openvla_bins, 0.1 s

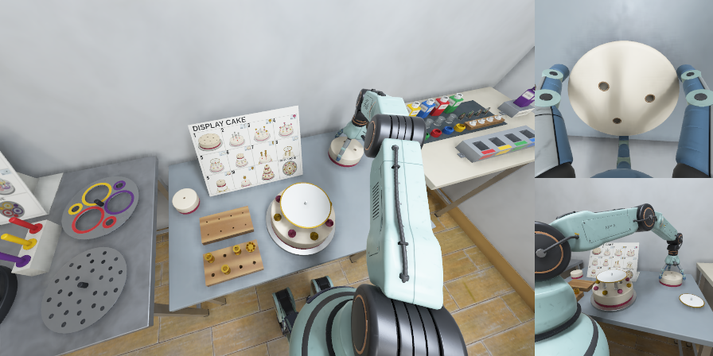R 374 -142 944, 0 57 82, -99 -12 8, 142, tips 0 -87 144, 74 42 145, -72 42 146. Base. Camera 746, 0 -57 -82

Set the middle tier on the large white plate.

128 128 128 128 128 128 239 128 133 130 120 123 131 135 123 130 128 128 128
